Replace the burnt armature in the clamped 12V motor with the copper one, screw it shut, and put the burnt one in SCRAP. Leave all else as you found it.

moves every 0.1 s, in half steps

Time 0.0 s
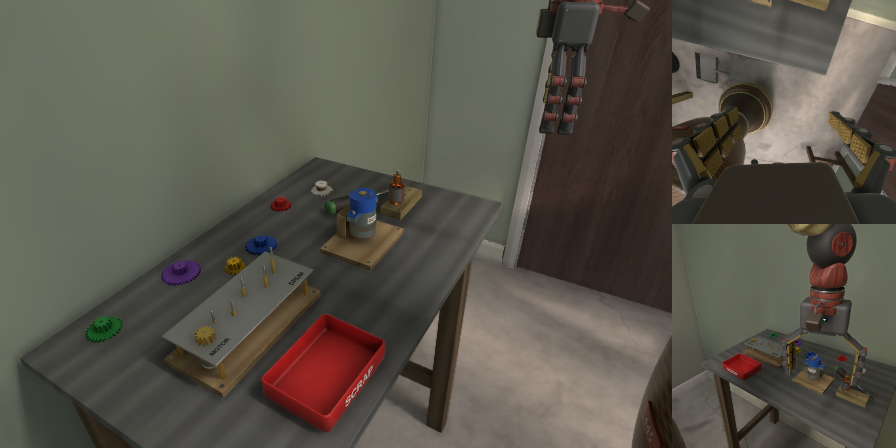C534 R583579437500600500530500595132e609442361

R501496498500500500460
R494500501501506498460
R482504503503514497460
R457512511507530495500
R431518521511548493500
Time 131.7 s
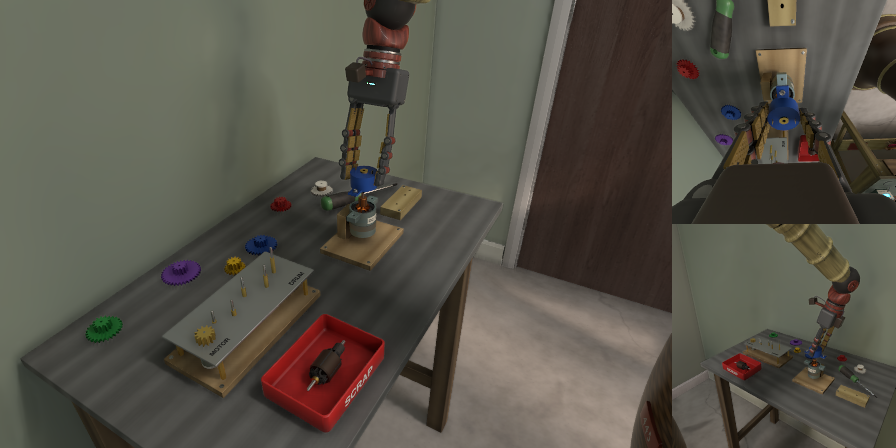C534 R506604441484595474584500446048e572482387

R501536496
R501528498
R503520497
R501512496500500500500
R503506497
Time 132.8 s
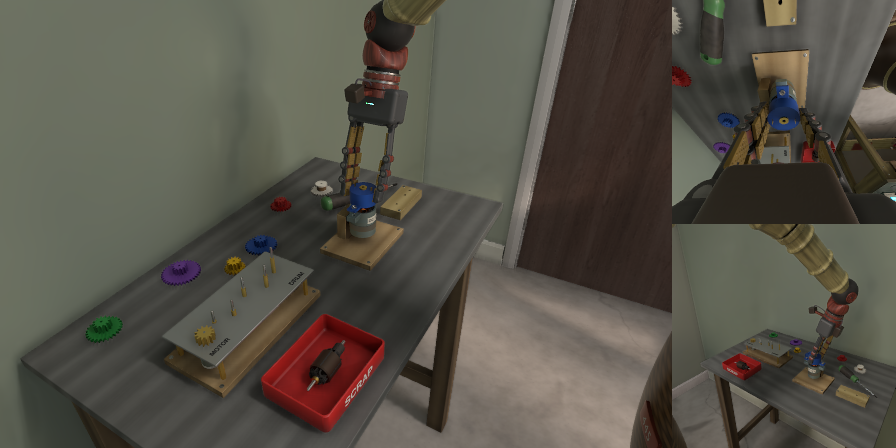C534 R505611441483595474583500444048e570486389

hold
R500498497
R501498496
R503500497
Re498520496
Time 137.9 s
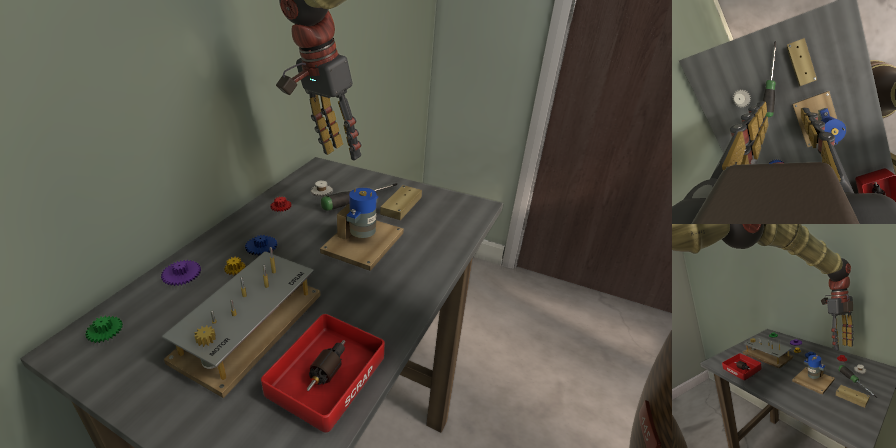C534 R496602468522596514563497422051e552500388

R472528521537518476500
R476536514535516480500
R484550510531514484500
R495562509526510488500
R506570508518506491500
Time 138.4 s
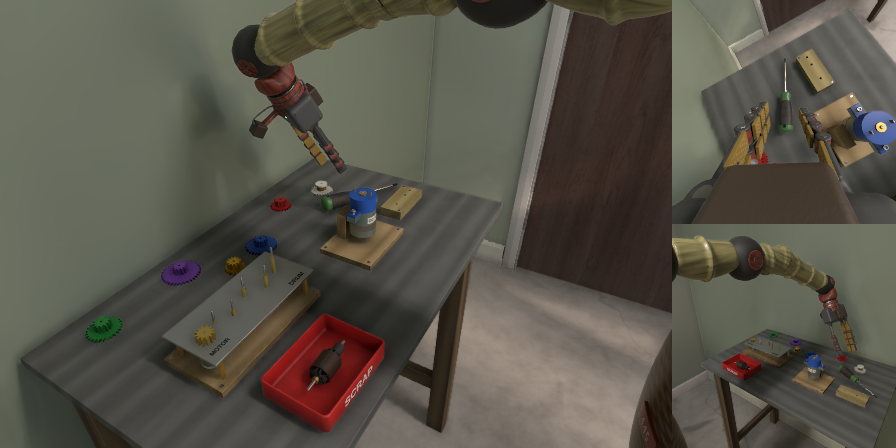C534 R490613473541585534552510415048e540521386

R511568506509502495500
R510550503507502498500
R508530499
R505510497
Re496536502
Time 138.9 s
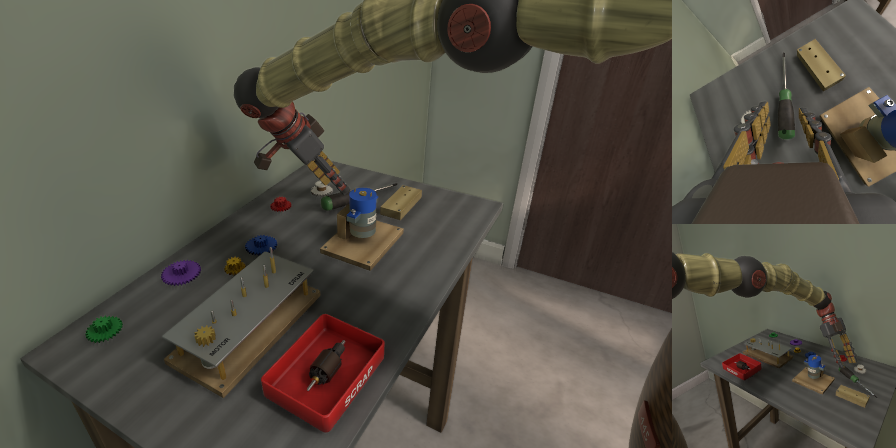C534 R492625474544581538550513414048e539530386

R503496497
hold
hold
R504504498
R506512499
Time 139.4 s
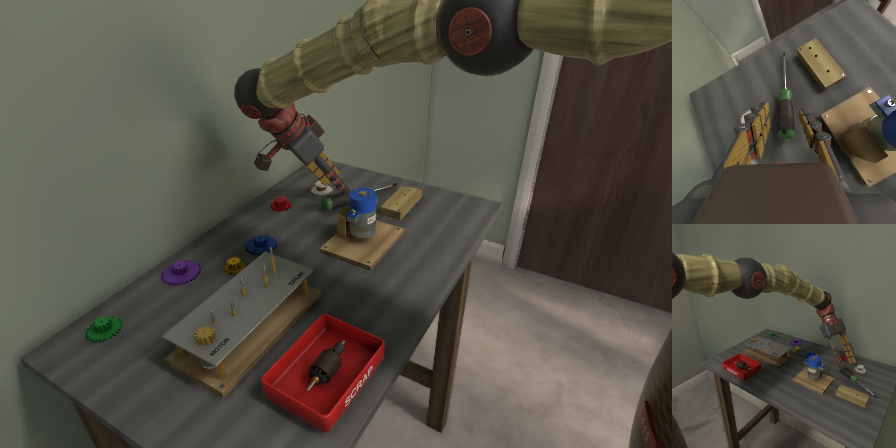C534 R492625474544582538550513414048e539531386

R509526502
R509534505
R510538503
R509532502
R506516499
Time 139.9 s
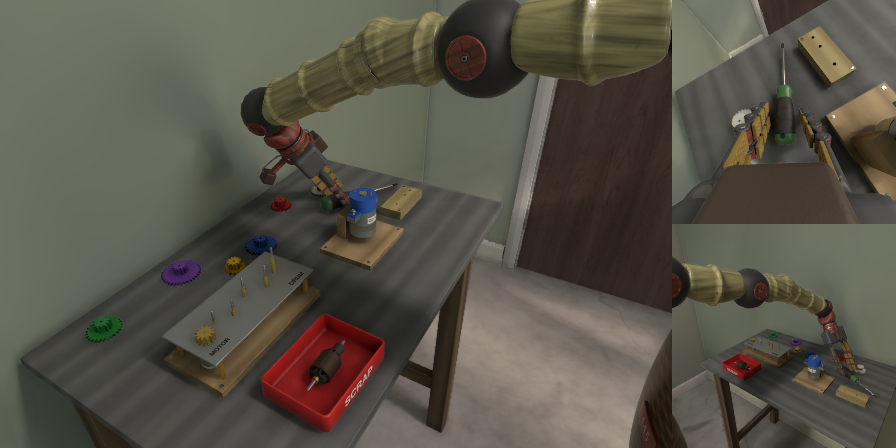C534 R493634476544582538550512414048e539539387

R505506497
R505498497
hold
hold
R503494497500500500460
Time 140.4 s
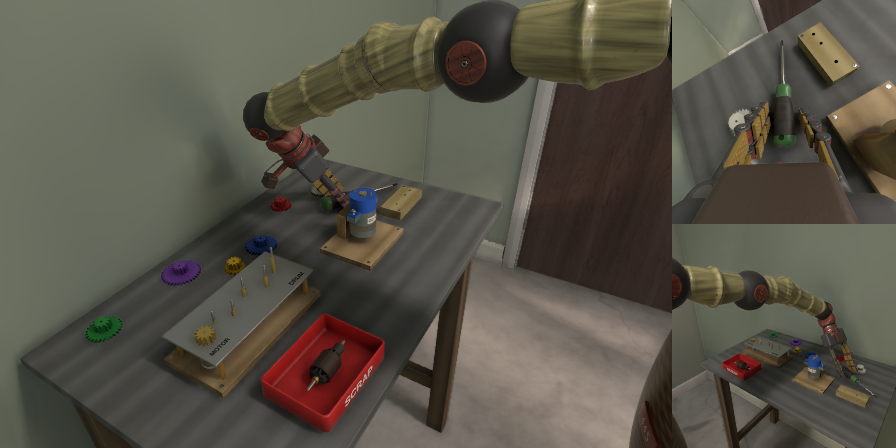C534 R494635476544582538550513414048e539540387

R503494497500500500460
R503496497500500500460
hold
hold
R505496494500500500460
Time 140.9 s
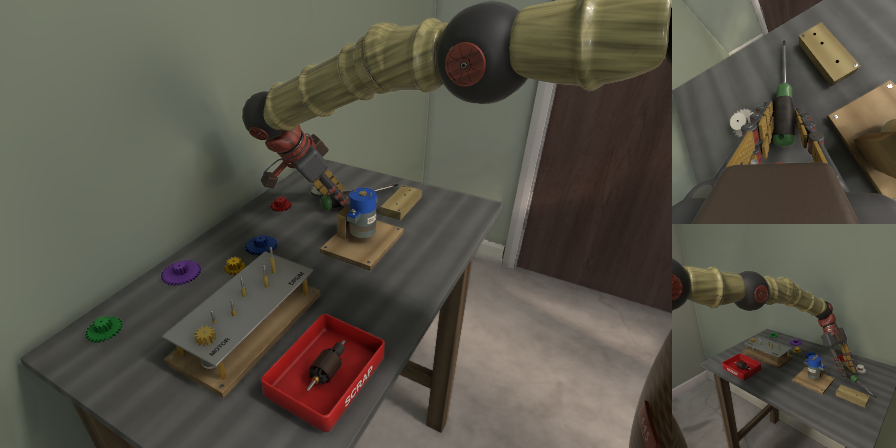C534 R493635476544582538550513414034e539540387

R505496494500500500465
hold
hold
hold
hold
hold
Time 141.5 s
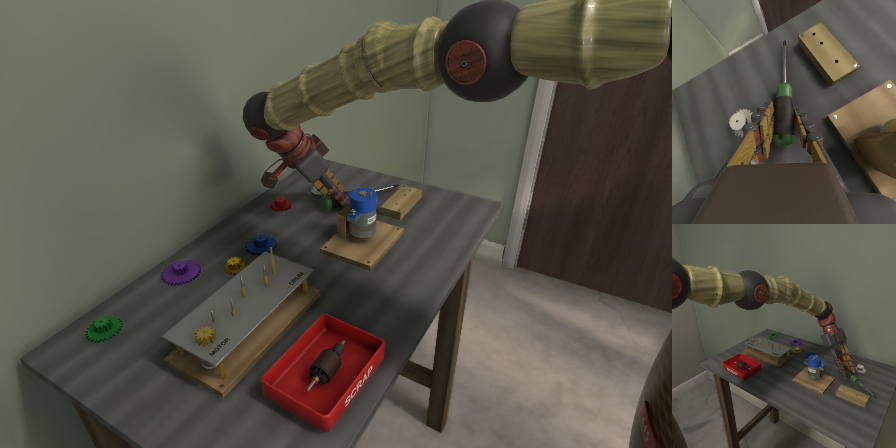C534 R493635476544582538550513414033e539539387

R504482495
R507464495499500502500
R505430497496498505500
R508400494494496508500
R508372494493496512500
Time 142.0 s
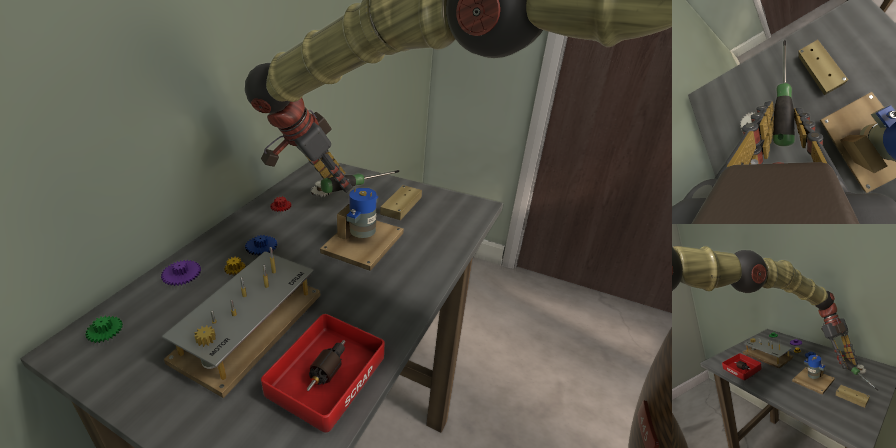C534 R494622475540584537552512415033e541527387

R511360493493496512500
R509362492489494514500
R503372490487492515500
R499388489484490520500
R494404485480488525500
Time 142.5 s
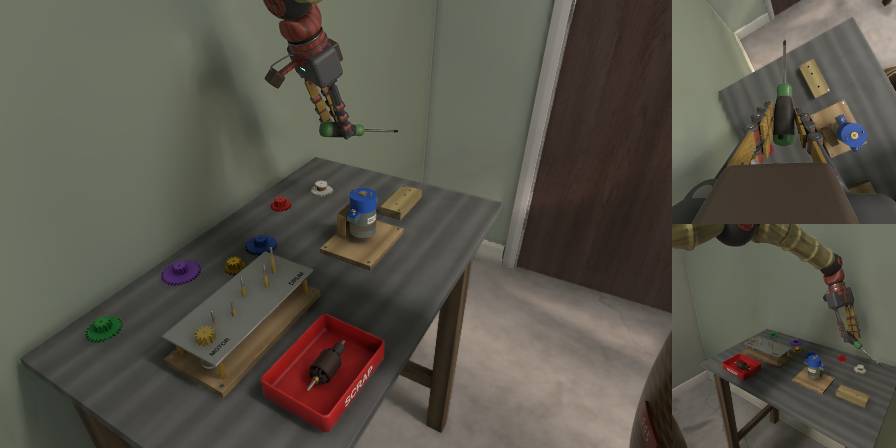C534 R495591474524592530556512418033e551497384

R493422484474486528500
R494432485473486530500
R496440486472484531500
R497442485472484531500
R502446478470484530500
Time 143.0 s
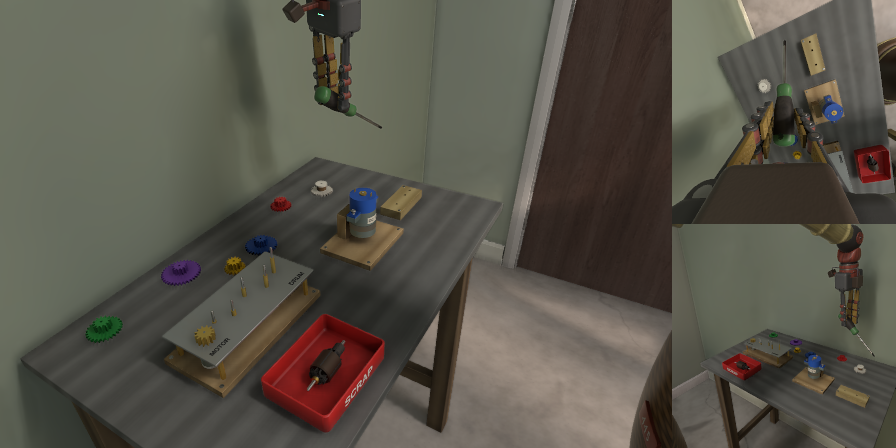C534 R494576470496600509564509424033e563483386

R506450471467484530500
R511458465467484530500
R515462463469484529500
R518468463467484527500
R519472464466484526500
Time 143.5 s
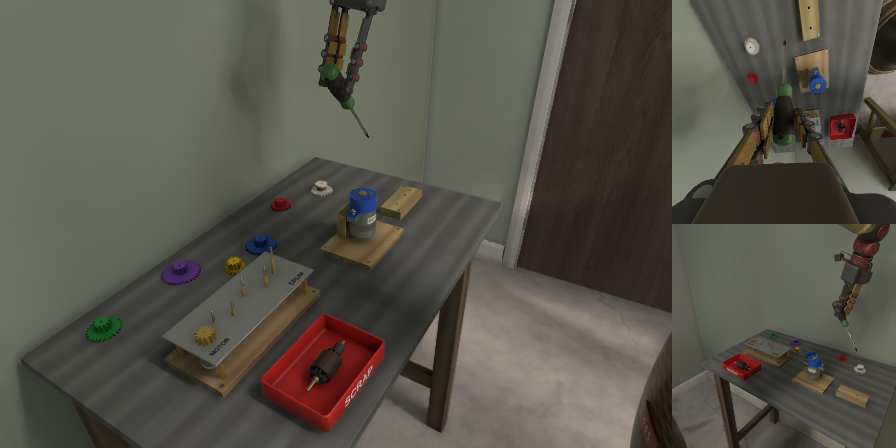C534 R497567462473594480572506431033e573478390

R528478463464484525500
R535484464464484525500
R543488463464484525500
R547496461464482525500
R548504464464484522500
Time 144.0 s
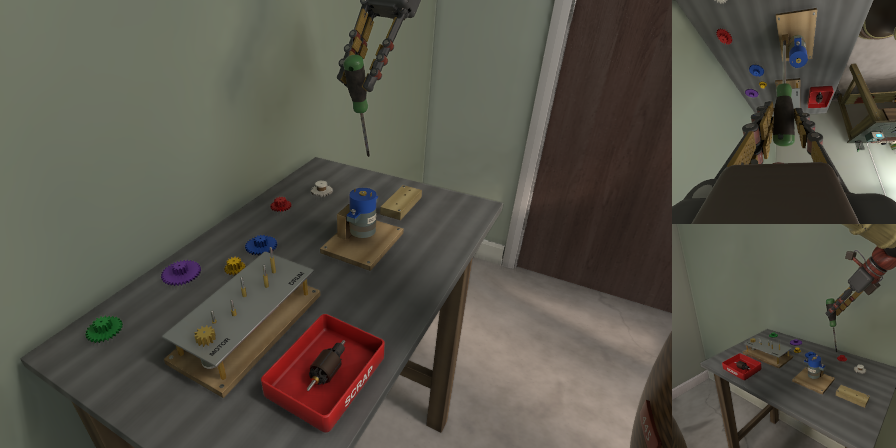C534 R505564454460579453579504439033e581482398

R541514469466486519500
R532528477473488514500
R523538485481490510500
R512540492
R507534495496498502500
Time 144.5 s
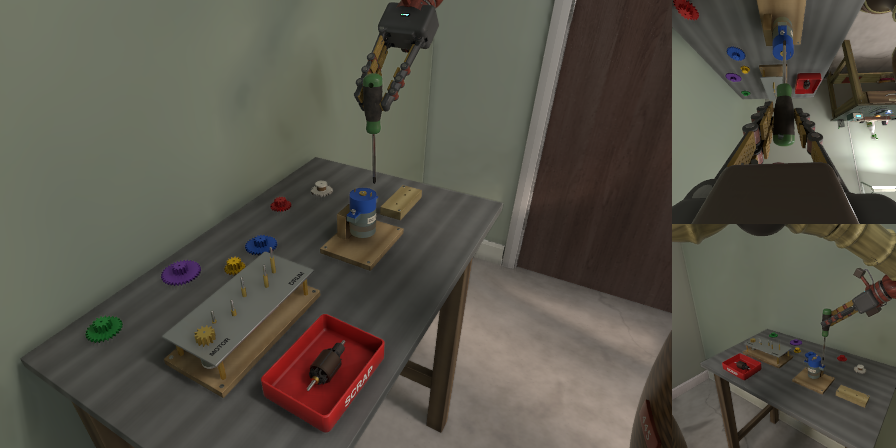C534 R512572450457562435584502446033e583492405

R503522497
R503512497
Re497522503
hold
hold
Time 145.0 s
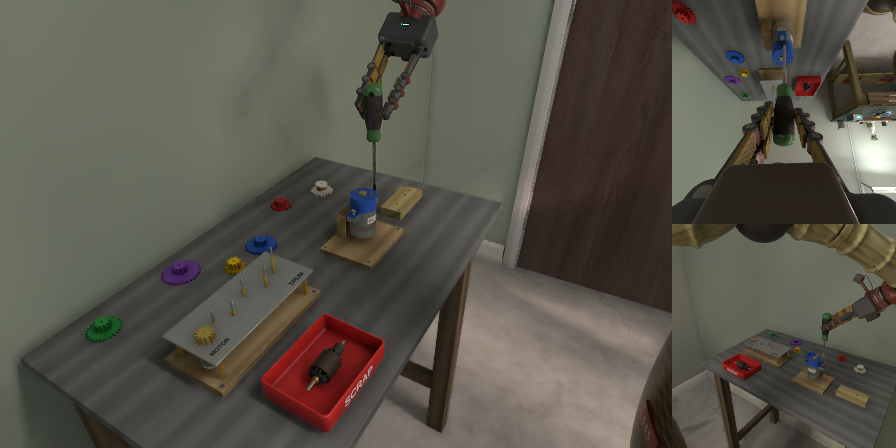C534 R512576450457562434584501446033e583495406

hold
hold
R501492496503500503500
R499490494505500504500
R501492493
R502500494
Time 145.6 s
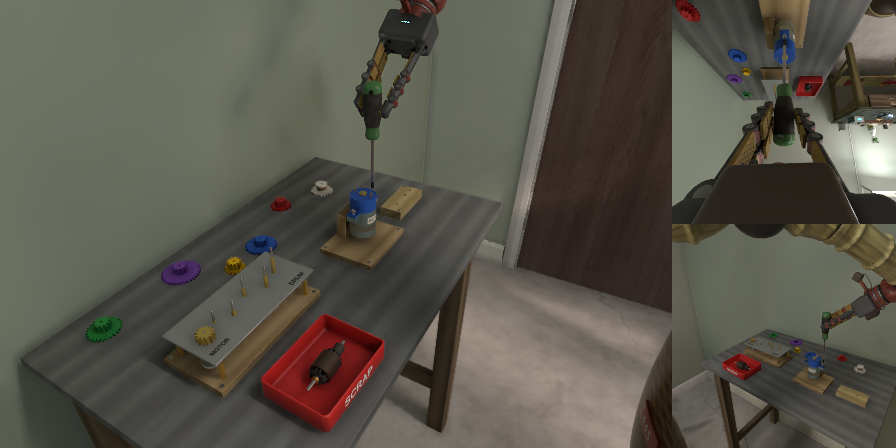C534 R511575450456563436584504446033e583493405

R503506497
R501506498
R501504498
R503502497
R503502497
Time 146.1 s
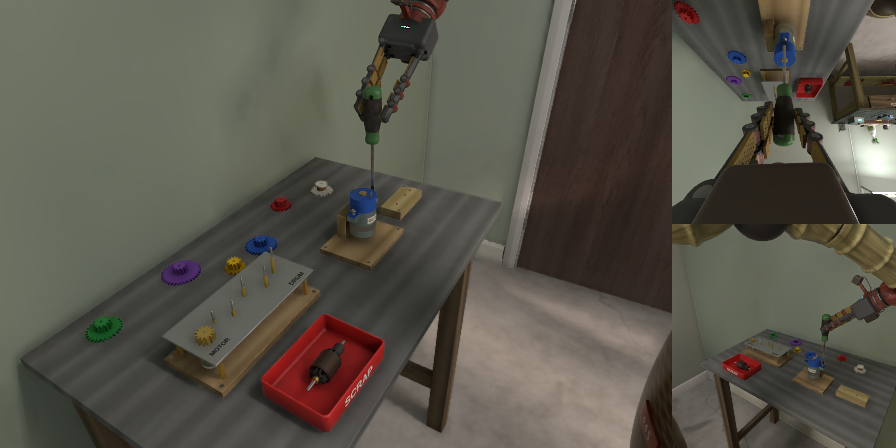C534 R511577450456563436584504447033e583494406

R501504496
R501502496505504497500
R503498497512506492500
R504496495520508488500
R501494496525510482500
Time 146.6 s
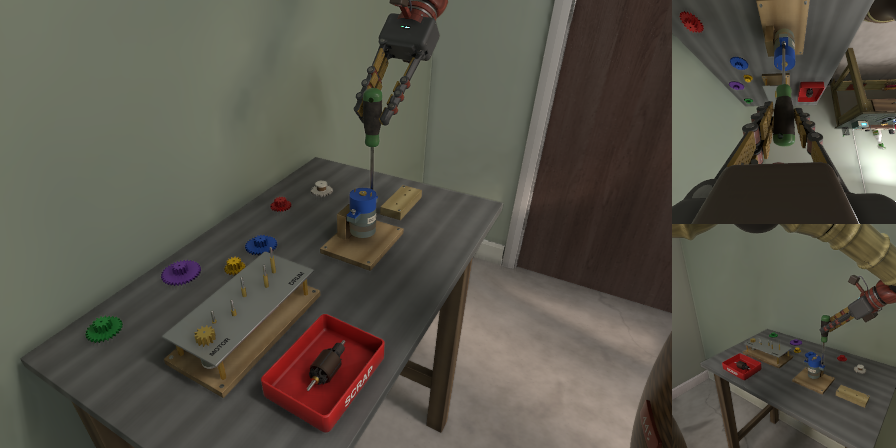C534 R511578449457568441583503444033e583490403

R501494496531514479500
R498494496533516475500
R500494497534516474500
R500494497533516473500
R500494497533516473500
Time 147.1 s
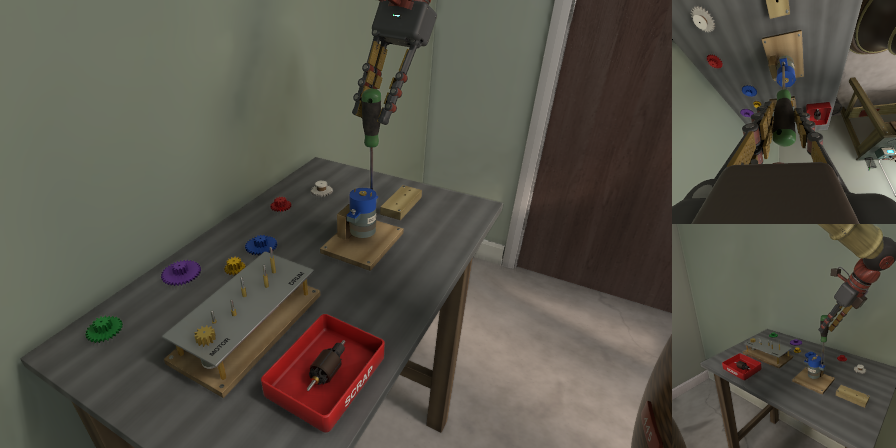C534 R511577449467588465575502434033e582475389

R499494494533516473500
R498496493531516471500
R499496494531518469500
R501496496527516470500
R501496496522512474500
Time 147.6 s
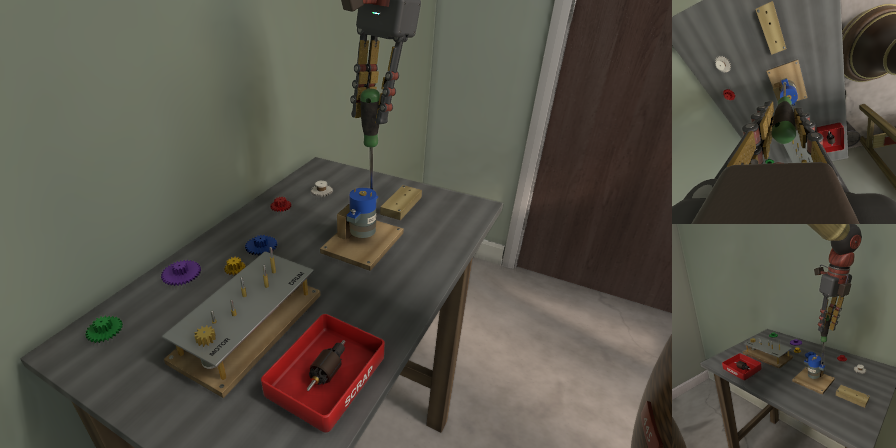C534 R510576448487599492565502424033e578467377

R501498496518510478500
R500498497514508483500
R503498497510506488500
R503498497506502492500
hold
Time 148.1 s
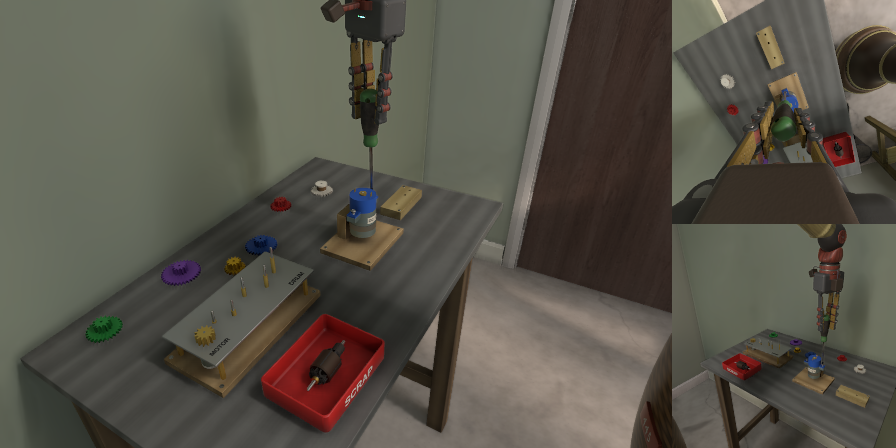C534 R509576447498600501561502421032e575466374

R504498498503500497500
hold
hold
hold
R502500501498522499500
R500500503496546499500
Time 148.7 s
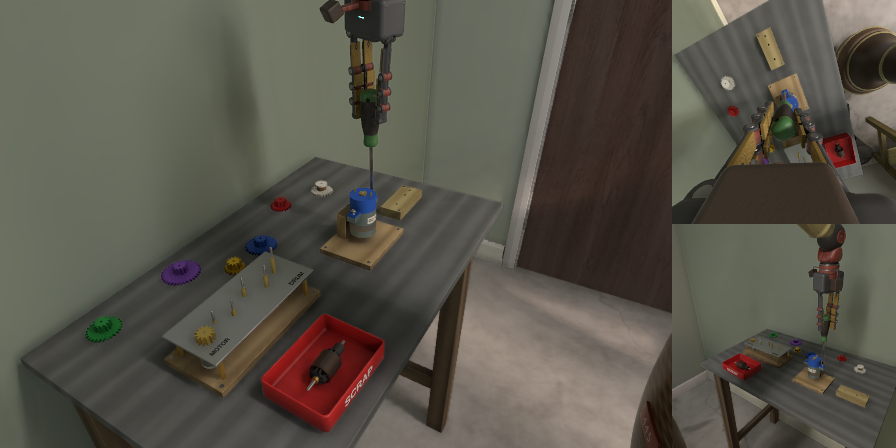C534 R510576448499600502560502420032e575466374

R500500503496560499500
R503500500500562500500
R504500495502562501500
R504500495502560501500
R503500497500560500500
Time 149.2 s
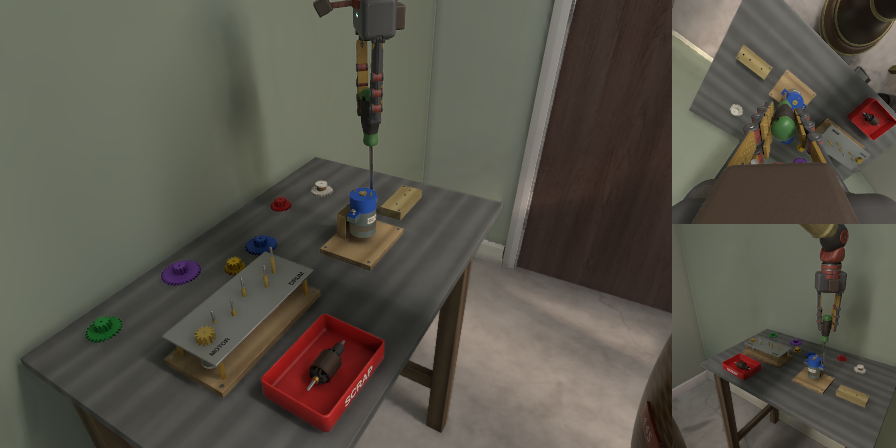C534 R510576448499600500508500400032e574467375

R503500497500560500500
R503500497500562500500
R504500495500562500500
R504500495500564500500
R503500497500560500500
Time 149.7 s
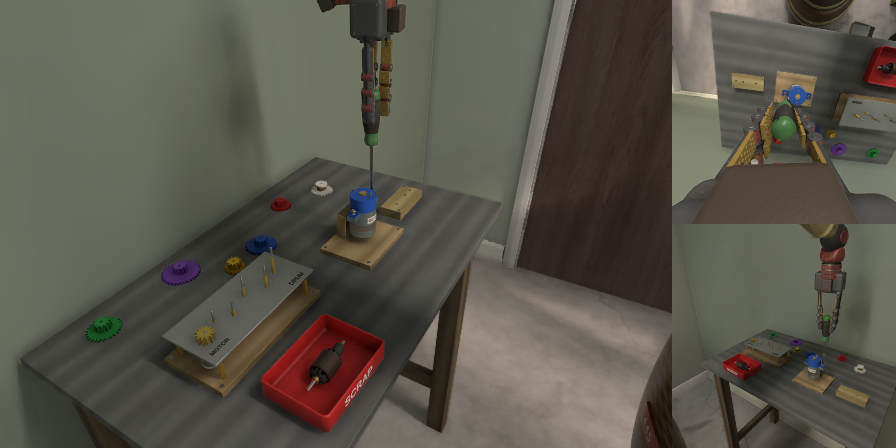C534 R510576448500600500457500410032e574467375

R503500497500540500500
hold
hold
hold
R501492496
R503486497500492500500
